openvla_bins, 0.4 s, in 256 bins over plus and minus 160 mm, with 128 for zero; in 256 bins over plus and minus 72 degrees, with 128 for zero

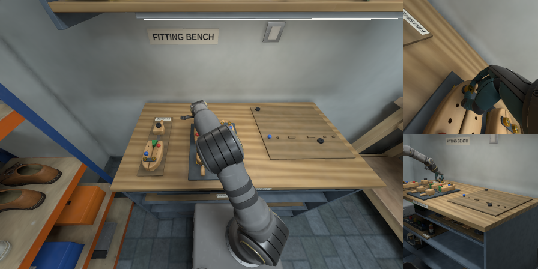R -17 -61 795, -1 67 75, 8 -74 66, 5, tips 14 26 90, 15 51 91, 6 37 55. Base. Head 0 49. Camera 623, 0 -65 -76

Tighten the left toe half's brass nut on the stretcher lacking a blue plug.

128 128 126 129 175 183 0 128 128 128 128 128 128 128 128 127 128 128 128 128 128
